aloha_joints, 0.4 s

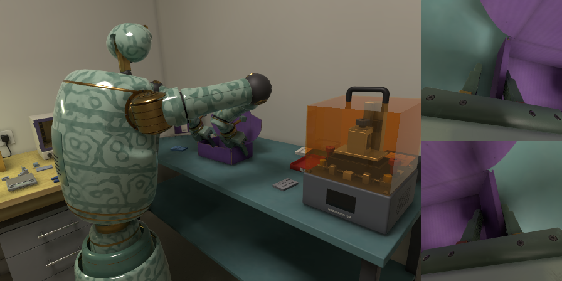R joints 115 23 -120 111 -149 71 -104, 573 -73 39, 55 8 -83, 15 -99 1, 36. L joints 109 31 -115 120 73 -93 137, 544 135 39, 57 10 -82, 16 -99 -1, 36. Torso joints 195. Base. Camera -166 -934 435, 53 80 -28, 82 -57 -7
[1.902, 0.548, -1.998, 2.096, 1.282, -1.631, 2.388, 0.33, 2.007, 0.405, -2.094, 1.934, -2.592, 1.242, -1.819, 0.33, 0.195, 0.000, 0.000, 0.000]

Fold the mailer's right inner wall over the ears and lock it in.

[1.901, 0.547, -1.999, 2.094, 1.281, -1.631, 2.387, 0.33, 1.993, 0.401, -2.109, 1.945, -2.651, 1.252, -1.783, 0.33, 0.195, 0.000, 0.000, 0.000]
